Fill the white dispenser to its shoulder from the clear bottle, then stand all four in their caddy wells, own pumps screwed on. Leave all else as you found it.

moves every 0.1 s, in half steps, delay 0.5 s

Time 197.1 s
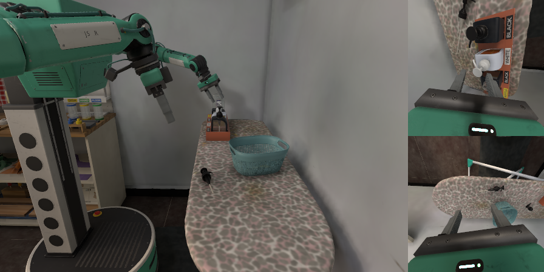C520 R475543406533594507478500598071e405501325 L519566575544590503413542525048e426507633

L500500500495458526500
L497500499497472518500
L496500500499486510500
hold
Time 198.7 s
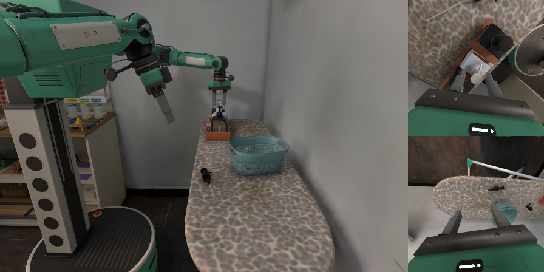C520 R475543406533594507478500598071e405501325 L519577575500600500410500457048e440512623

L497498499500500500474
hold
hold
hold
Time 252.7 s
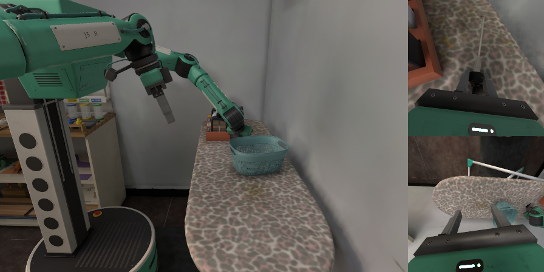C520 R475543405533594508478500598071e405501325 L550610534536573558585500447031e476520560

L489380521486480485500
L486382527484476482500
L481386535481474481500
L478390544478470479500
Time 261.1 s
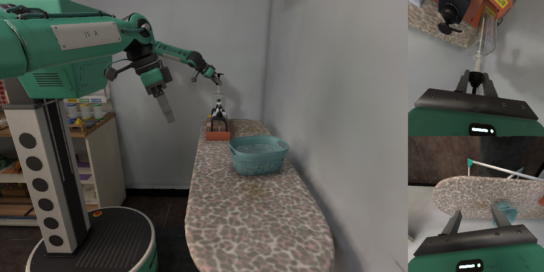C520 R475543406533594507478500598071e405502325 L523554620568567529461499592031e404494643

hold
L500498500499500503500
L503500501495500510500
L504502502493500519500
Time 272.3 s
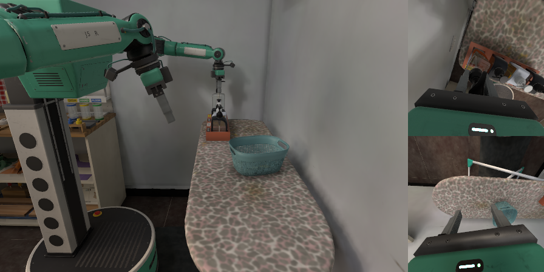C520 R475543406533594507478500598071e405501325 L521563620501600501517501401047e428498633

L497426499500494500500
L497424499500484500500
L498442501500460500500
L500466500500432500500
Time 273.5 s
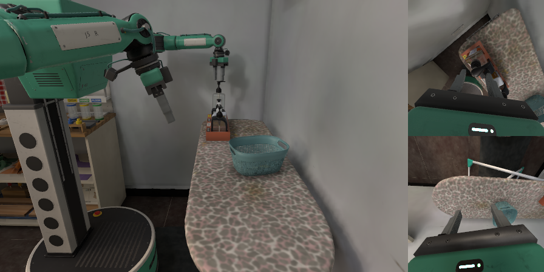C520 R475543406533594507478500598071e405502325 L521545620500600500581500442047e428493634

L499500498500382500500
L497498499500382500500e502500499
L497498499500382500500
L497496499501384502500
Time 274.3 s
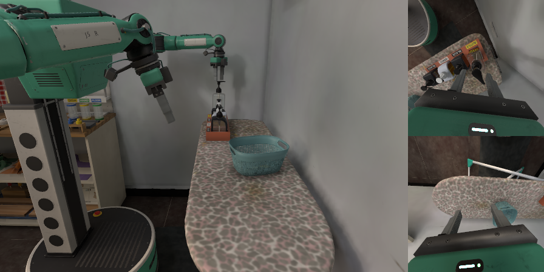C520 R475543406533594507478500598071e405501325 L521545620500600500547500588047e428493634

L497496499500384500500
L499498498501384502500e505498497
L497498499501384502500
L499498498500382500500
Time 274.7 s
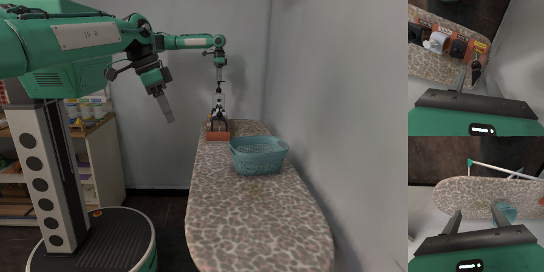C520 R475543406533594507478500598071e405502325 L521545620500600500476500597047e428493634

L497498499500382500500
L497498499500382500500e502500499
L497498499500384500500
L497496499500386500500
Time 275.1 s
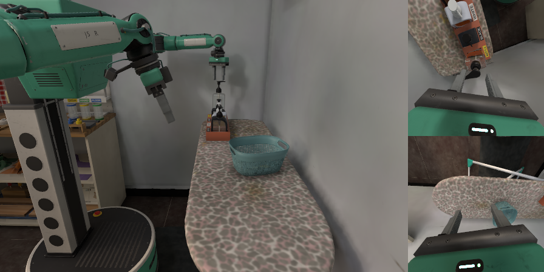C520 R475543406533594507478500598071e405501325 L521545620499600500407500536047e428493634

L497498499501402502500e503498498
L500502500501424502500
L499524498500456500500
L497550499
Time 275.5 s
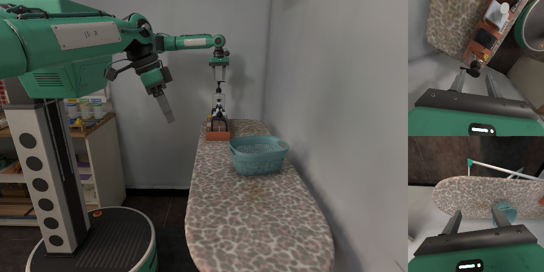C520 R475543406533594507478500598071e405501325 L521545620500600499411500454047e428494634

L496568500
L497568499
L497550499
L499530498
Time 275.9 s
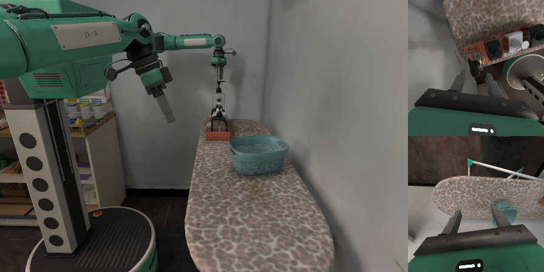C520 R475543406533594507478500598071e405502325 L521546620500600500457500410047e428494634

L499512498
hold
L497498499
hold
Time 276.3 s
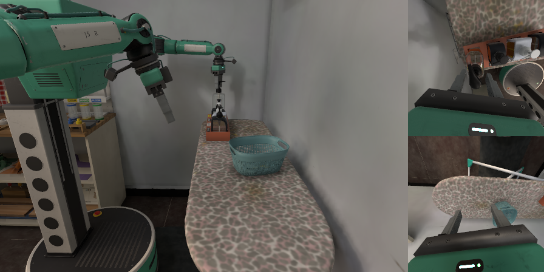C520 R475543406533594507478500598071e405502325 L521558620500600500459500409047e428498634

hold
hold
L497498499500500500475
hold
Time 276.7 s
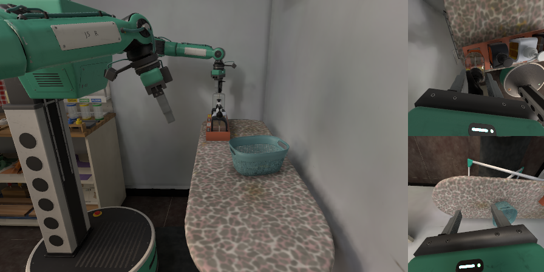C520 R475543406533594507478500598071e405502325 L521563620500600500459500409047e428499633

hold
hold
hold
hold
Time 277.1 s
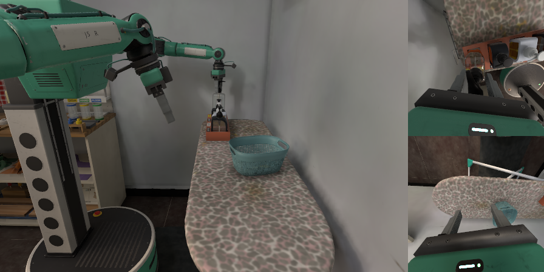C520 R475543406533594507478500598071e405502325 L521563620500600500459500409047e428499633

L499498498502522499500
L499498498502548499500e503494498
L499498498500578500500
L499498498499600498500
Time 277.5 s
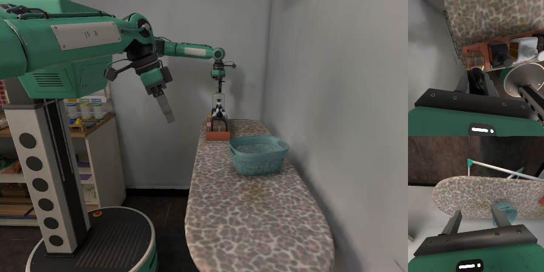C520 R475543406533594507478500598071e405502325 L521563620500600499459500409032e428499633

L499498498499612498500
L499498498499614498500
L499498498499614498500e503498498
L498498497499614498500
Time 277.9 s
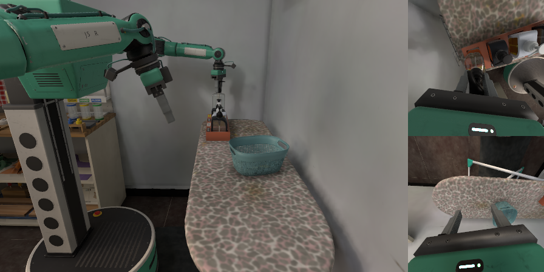C520 R475543406533594507478500598071e405501325 L521563620500600500439500421032e429498633

L498498497499614498500
L498498497496614498500e500496500
L499498498496614498500
L499498498497614499500
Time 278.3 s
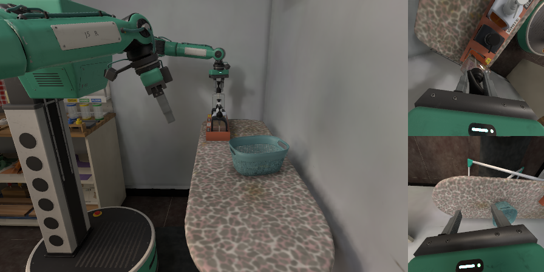C520 R475543406533594507478500598071e405501325 L521563620499600500401499488032e429499633

L499498498497614499500
L498498497497614499500
L498498497497614499500e503498498
L498498497497614499500
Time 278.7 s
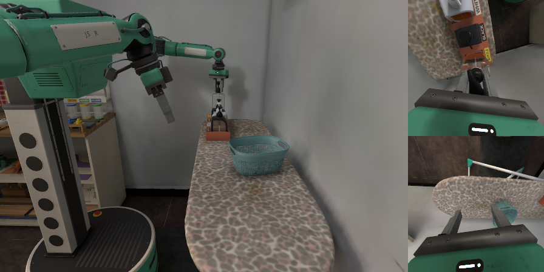C520 R475543406533594507478500598071e405502325 L521563620500600500424499565032e429498633

L496498498496614500500
L496498498496614500500
L496498498496604500500e502496499
L495498496497592499500
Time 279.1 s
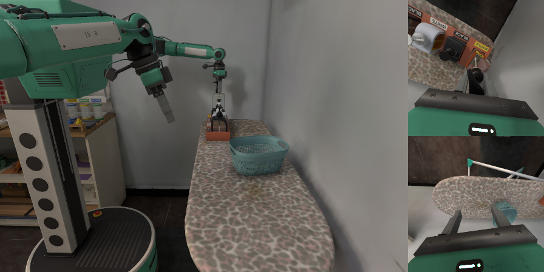C520 R475543406533594507478500598071e405501325 L521563620499600501496499600032e429498633

L495498496498578501500
L498498497497568502500
L499498498497558502500
L496498498497552502500
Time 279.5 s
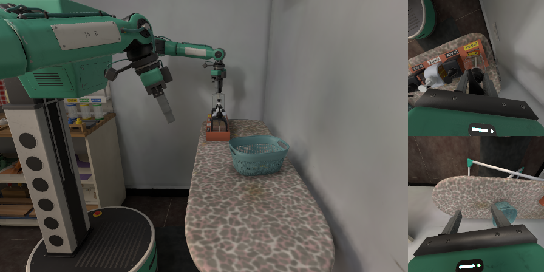C520 R475543406533594507478500598071e405501325 L521563620500600501570499571032e429498633

L496498498498548501500
L496498498498544501500
L497498499499530503500
hold
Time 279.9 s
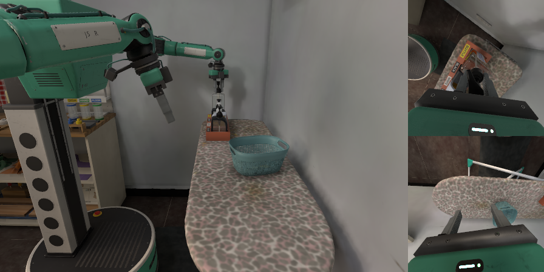C520 R475543406533594507478500598071e405501325 L521563620501600501597499525032e429498633

L497498499500506500500
hold
hold
L497498499500502500516
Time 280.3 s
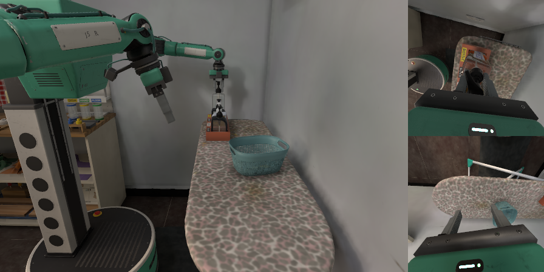C520 R475543406533594507478500598071e405501325 L521563620500600500600500498032e428498633

hold
hold
hold
L499494498
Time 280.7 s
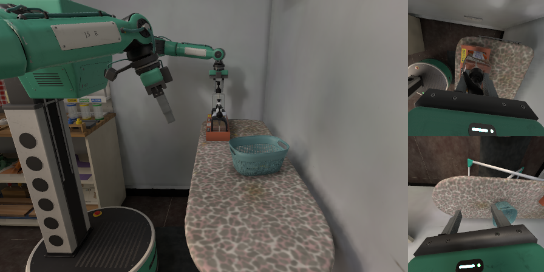C520 R475543406533594507478500598071e405501325 L521563620500600500600500492032e429498633

L499482498
L497464499e504486500
L497436499e503478501
L499412498e503472501
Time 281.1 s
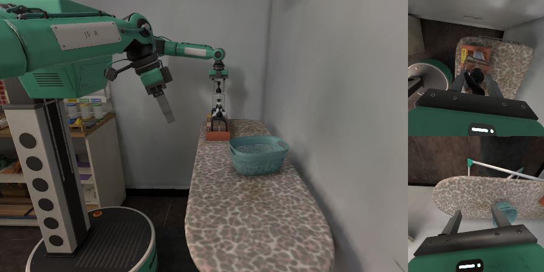C520 R475543406533594507478500598071e405501325 L521563620500600500600500492048e429498633

L496402500
L488404500500500500540
L465418500500500500540
L440438501500500500540
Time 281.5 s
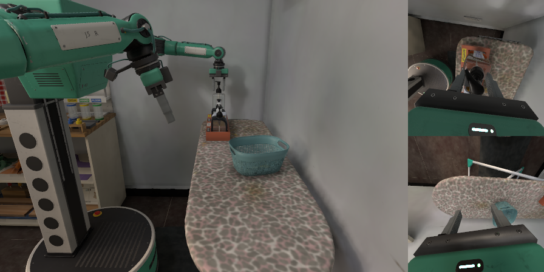C520 R475543406533594507478500598071e405501325 L521559620500600500600500491048e428496634

L412458505500500500534
L397470504
L390478504
L398482501
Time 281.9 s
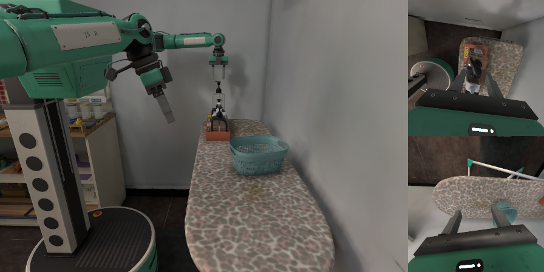C520 R475543406533594507478500598071e405501325 L519539620500600500600500491064e425490635

L421486501
L446490500499500503500
L472494501
hold
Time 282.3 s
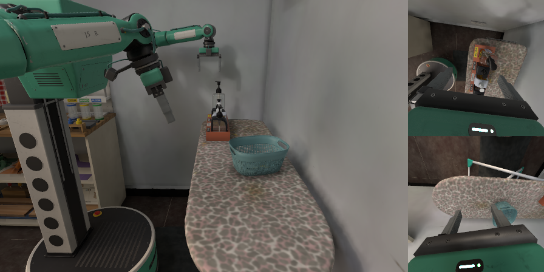C520 R475543406533594507478500598071e405501325 L501531621501600501600499492109e408489642

hold
hold
hold
hold
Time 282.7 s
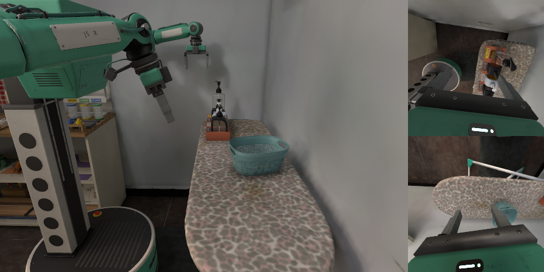C520 R475543406533594507478500598071e405501325 L486529621500600500600500492109e397489644

hold
hold
hold
hold
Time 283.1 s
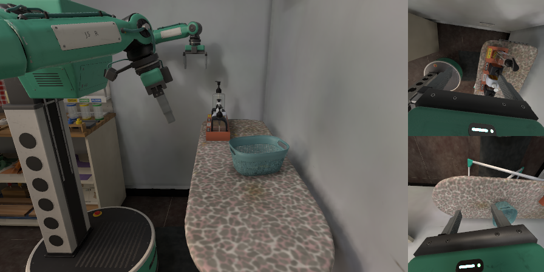C520 R475543406533594507478500598071e405501325 L486529621500600500600500492109e397489644

hold
hold
hold
hold
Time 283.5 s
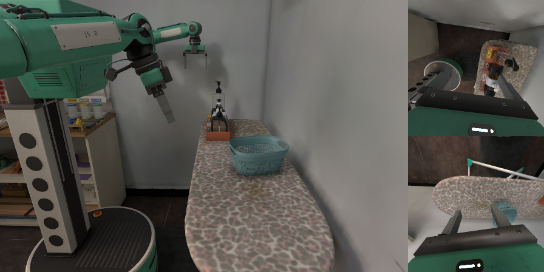C520 R475543406533594507478500598071e405501325 L486529621500600500600500492109e397489644

hold
hold
hold
hold
